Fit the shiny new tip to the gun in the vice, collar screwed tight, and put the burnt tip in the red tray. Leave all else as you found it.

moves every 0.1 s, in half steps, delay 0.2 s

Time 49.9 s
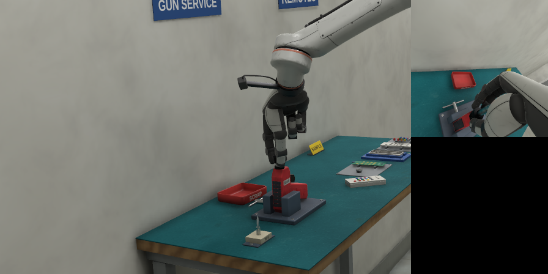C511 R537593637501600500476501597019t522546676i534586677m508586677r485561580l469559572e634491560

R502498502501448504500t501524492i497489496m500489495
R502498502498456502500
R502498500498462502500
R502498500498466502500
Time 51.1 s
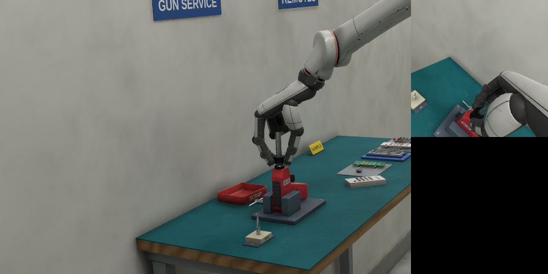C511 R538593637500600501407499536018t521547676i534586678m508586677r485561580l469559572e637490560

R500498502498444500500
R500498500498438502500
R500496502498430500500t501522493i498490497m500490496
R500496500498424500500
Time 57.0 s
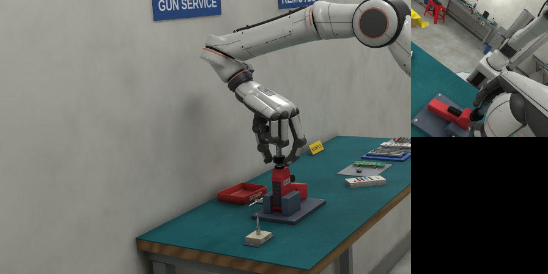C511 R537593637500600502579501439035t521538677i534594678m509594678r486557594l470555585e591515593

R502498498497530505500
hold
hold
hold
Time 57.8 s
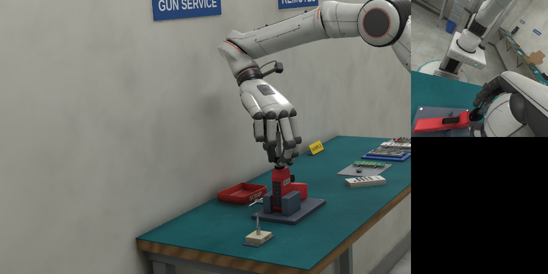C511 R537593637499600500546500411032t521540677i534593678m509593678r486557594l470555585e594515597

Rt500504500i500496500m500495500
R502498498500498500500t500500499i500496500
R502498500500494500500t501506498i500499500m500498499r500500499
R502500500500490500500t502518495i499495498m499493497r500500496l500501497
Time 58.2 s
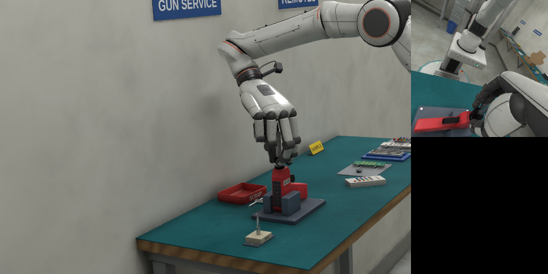C511 R537593637500600500548500412023t521544677i534588678m509588678r486557594l470555585e594515597

R502498500500474500500t503529491i498490496m499489494l501500496
R502498498500454500500t503530490i498488496m499487494r500500496l501501496
R501498496500430500500t502530489i498487496m499486494r500500496l501501496
R504498497502408500500r500500496
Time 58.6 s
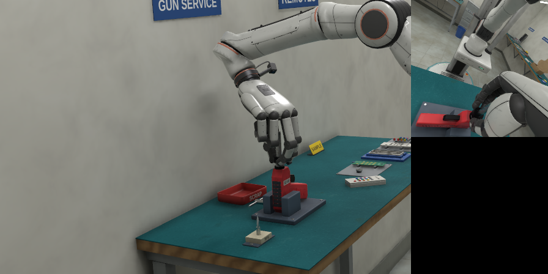C511 R537593637499600500564500423019t523547676i533587677m509586677r486557590l470556581e592516596

R504498497502398500500r500501496l500501497
R504496497502392498500t501529490r500501496l500501497
R504496497502394498500
R504498499502394498500t500527490i498489496m500489495r499501496l500501497
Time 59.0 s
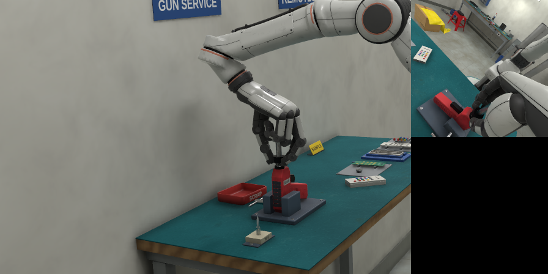C511 R537593637498600499599501487018t523547676i534586677m508586677r486558585l470557577e592510585

R504498499502392500500t500525492i498490497m500490496r499501496l500501497
R504496499502394500500t500524492i498491497l500501497
R504496499502394500500t500523492m500491496r500502498l500501498
R504498499502396502500i499491497
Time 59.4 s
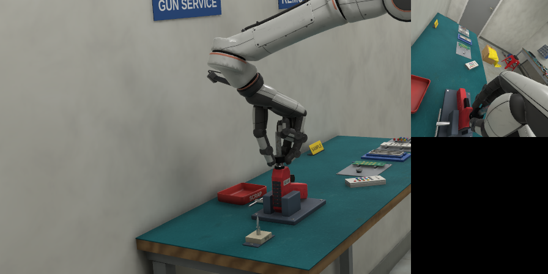C511 R537593637499600499584501555018t522547676i533586677m508586677r486558581l469559574e601502575

R504498499502396502500t499522493i499492497r500502499
R506498499502400502500
R504498499501402504500
R504498499501408504500t500524492i499491497
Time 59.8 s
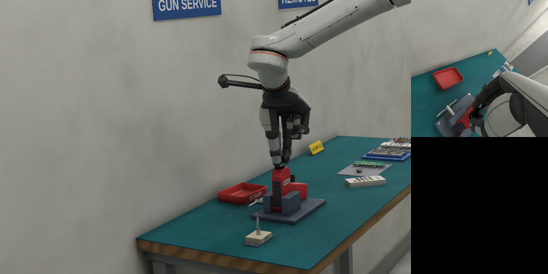C511 R537593637501600499521501598019t522546676i533586677m508586677r486560580l469559572e620493565

R504498499501420504500t500525491i498490497m500489495
R504500499501434504500
R504500501501446504500t500525491i498489497m500488495
R502500502501456504500t500526491i498488496m500487495
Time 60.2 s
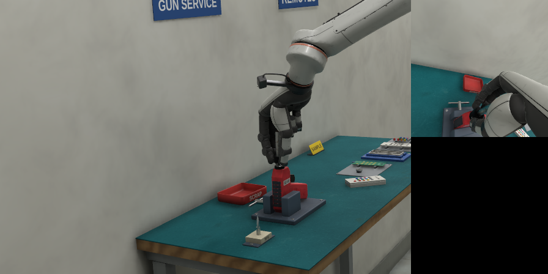C511 R537593636501600499453501588018t522547676i533587677m508587677r486560580l469560572e638490558

R502500502500462502500t500527491
R502500502500464502500
R502500502498468502500t500526491
R502500500498470502500t500526491m500488495
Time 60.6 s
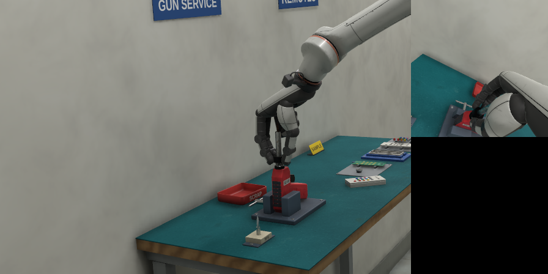C511 R538593637501600500428500569018t521547676i533587677m508587677r486560580l469560572e639490557

R502500500498468502500t499525492i498489497
R502500502498466502500t500524492m500488495
R500500500498464502500i499490497
R500500500498462500500t500523493m500489496
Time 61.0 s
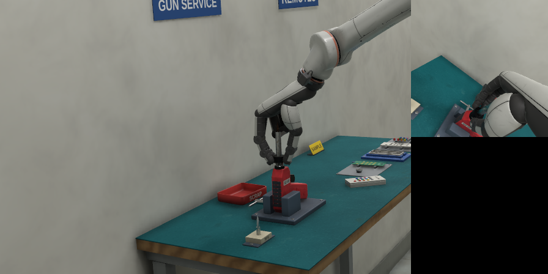C511 R538593637500600500413500549019t520547676i533587677m509587678r486560580l469560572e638490559

R502500500498458500500t500521493i499491497
R502500500498452502500t500520493i498492497
R500500500498446502500t501519494i498493498m499490496
R500498502498438500500t501518495
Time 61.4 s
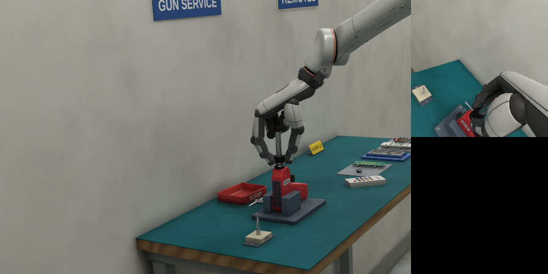C511 R538593637500600500402500519019t519547676i534586677m509588678r486560580l469560572e635491563

R500498502498432500500t502519494
R500498500498424500500
R500498500498418500500
R500498500498412498500
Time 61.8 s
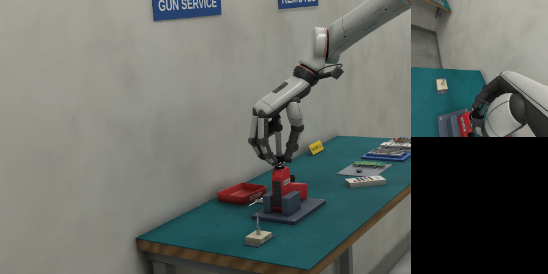C511 R538592637499600501405499468019t520546676i533586677m508587678r486560580l469560572e627493575

R500498500498412498500
R500500502498414498500
R500500500497428496500
R500500500499446496500
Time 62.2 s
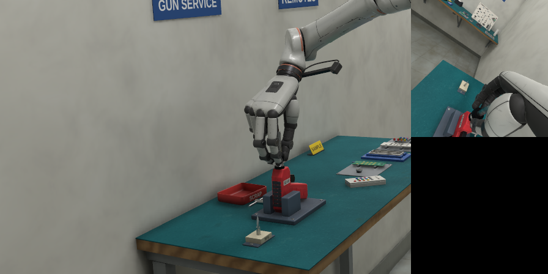C511 R537592637498600501445499416019t520547676i533586677m508587678r486560580l469559572e614501590

R502498500499468496500
hold
hold
Rt500513497i499496499m500493497r499501499
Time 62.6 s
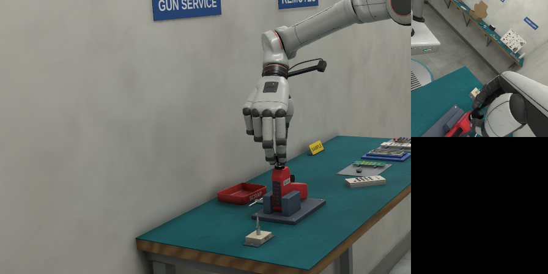C511 R537592637499600500469500405019t520547676i533586678m508587678r486560580l469559572e609505594

Rt500510498i499497499m500495498
R502502498500500500500t500503499i500499499m500498499r500500499
R502504498t500500499i500500499m500501500r501500500
Rt500499500i500501500
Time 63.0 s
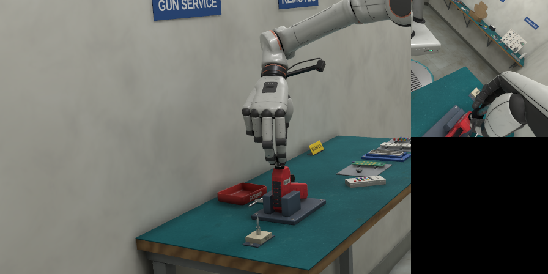C511 R537592637500600500469500405020t520546677i533587678m508587678r485561579l469560572e608505594

R502502500t500499500i500502500m500502500
Rt500498500i500503501m500502500
R502496500t500495500i500506501m500506500r499499502l500499502
R502486500t501489500i500511501m500511500
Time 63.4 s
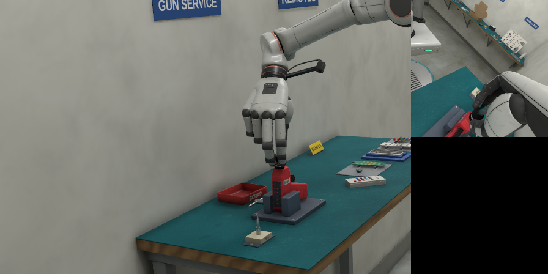C511 R537593637500600500469500405025t520544677i533589677m509590678r486561579l469560572e608505594

R502472500500504500500t501489500i500511500m500511500r500497509l501497507
R502460500500518500500r500498506l501498504
R502452500500534500500l501498508
R502446498500542500500r500500503l501499506
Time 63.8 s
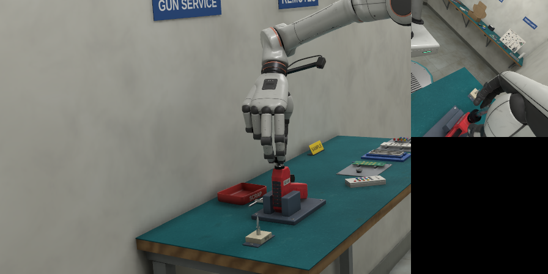C511 R537588637500600500463500407048t521532677i533601678m509601678r486558587l469557578e610504593

R502444498500544502500l501499506
R502442498500546502500r500500503
R502444500500544502500r500500503
R502452500502536500500r500500503
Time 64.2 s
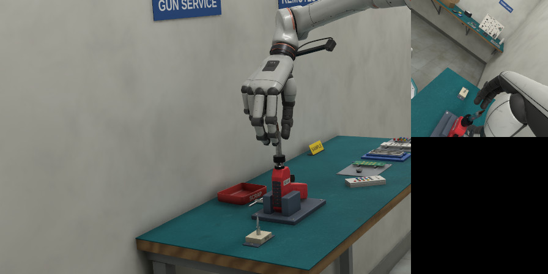C511 R537576637500600499435499424050t521531677i533602678m509602678r486558590l470555584e618498586

R502462498502528500500r500500503
R502480498500516502500
hold
hold
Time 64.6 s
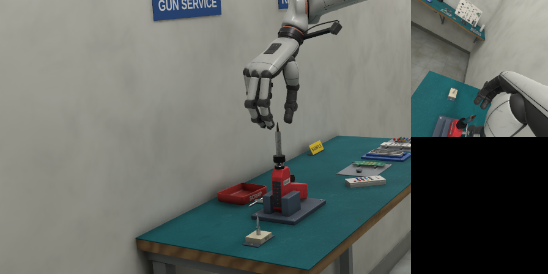C511 R537568637500600499420499440050t521531677i533602678m509602678r486558593l470555585e623495580

hold
Ri500501500
Rt500495501i499507502m500495497
Rt500481503i496522503m499476481
Rt500466502i492536501m499463456
Rt501465499i492536497m500467443
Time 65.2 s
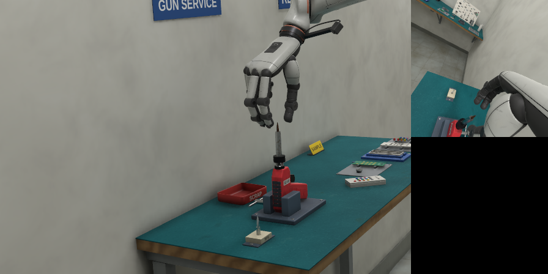C511 R537568637499600500420499440051t521530677i533604678m509601677r486558594l470555585e623495580

Rt501472496i492524495m501485455
Rm501497472
Rm501500488
Rm500500493
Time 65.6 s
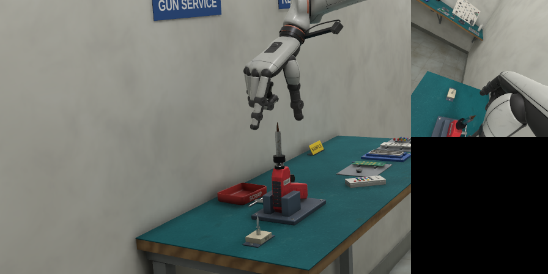C511 R537568637499600500420499440094t522489677i523646677m508562615r486558594l470555585e623495580

Rt500506501i500497501m500500497
R503500495506508503500t500512501i500492501
R503504494511514509500t500515501i500489502
R503502490514518512500t499512500i499489500
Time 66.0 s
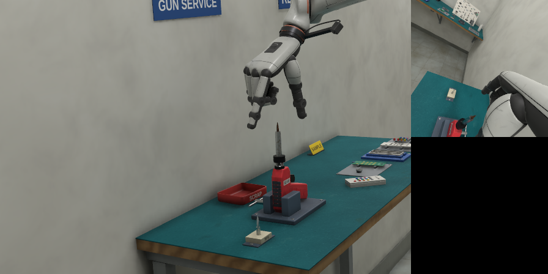C511 R537568637499600500419499441095t522488676i522647677m508562606r486558594l470555585e624494578

R503504492516522512500t499512500i499488500
R505504489518522512500t500513500i500489500
R503506490518522512500t500513500i500488500
R501506490517520510500t500512500i500488500
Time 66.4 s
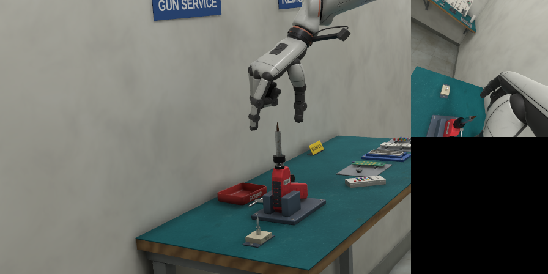C511 R537570636492599511412499453070t521505677i521630678m508562605r486558594l470555585e633491567

R501506490519520509500t500510500i500489500
R503504490519520507500t500509500i500488500
R503504490517520508500t500509500i500488500
R501506492517518508500t500509500i500488500
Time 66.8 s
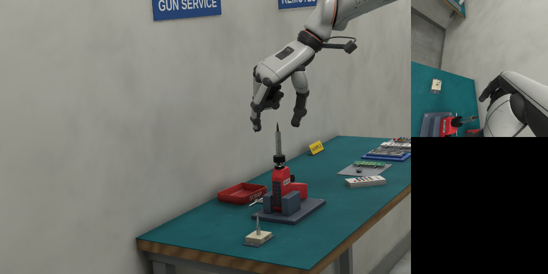C511 R537571635489597524406498466050t521518677i521617678m508562605r486558594l470555585e639490558

R499508492517518506500t500509500i500488500
R499506492519518503500t500509500i500488500
R499506492519518503500t500510500i500487500
R499506492517518504500t500511500i501487500
